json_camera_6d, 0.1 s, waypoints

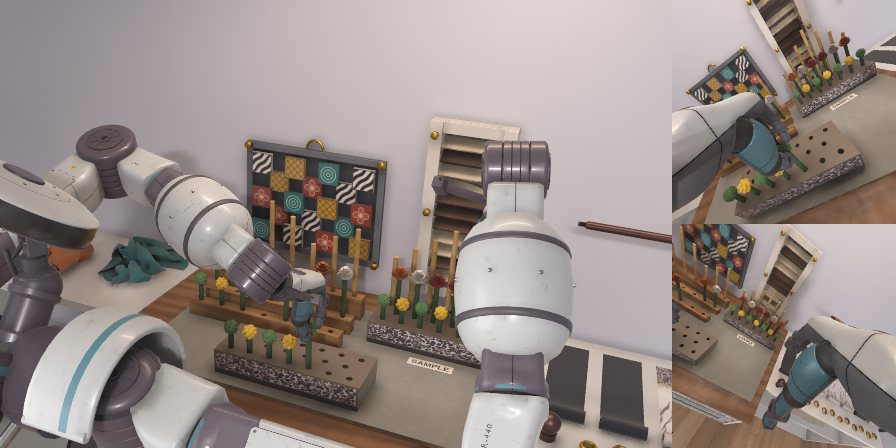R 248 91 1112, -5 93 38, 36 -34 87, 119, tips 21 -14 152, 30 130 154, 6 130 155. L -53 201 1349, 5 82 57, -37 54 -76, 18, tips 21 -39 153, 31 -79 154, 4 -77 150. Base. Camera 860, 5 -93 -38
{"right": {"position": [0.248, 0.091, 1.112], "rotation": [-0.933, -0.178, 0.312, 0.355, -0.335, 0.873], "gripper": 0.119, "thumb": [0.021, -0.014, 0.152], "index": [0.030, 0.130, 0.154], "middle": [0.006, 0.130, 0.155]}, "left": {"position": [-0.053, 0.201, 1.349], "rotation": [0.929, 0.171, -0.329, -0.368, 0.542, -0.756], "gripper": 0.018, "thumb": [0.021, -0.039, 0.153], "index": [0.031, -0.079, 0.154], "middle": [0.004, -0.077, 0.150]}, "base": [0.000, 0.000, 0.000]}

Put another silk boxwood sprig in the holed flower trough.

{"right": {"position": [0.248, 0.091, 1.112], "rotation": [-0.933, -0.178, 0.312, 0.355, -0.335, 0.873], "gripper": 0.119, "thumb": [0.021, -0.014, 0.152], "index": [0.030, 0.130, 0.154], "middle": [0.006, 0.130, 0.155]}, "left": {"position": [-0.052, 0.223, 1.356], "rotation": [0.932, 0.165, -0.322, -0.358, 0.546, -0.758], "gripper": 0.004, "thumb": [0.021, -0.047, 0.151], "index": [0.031, -0.076, 0.153], "middle": [0.005, -0.075, 0.150]}, "base": [0.000, 0.000, 0.000]}
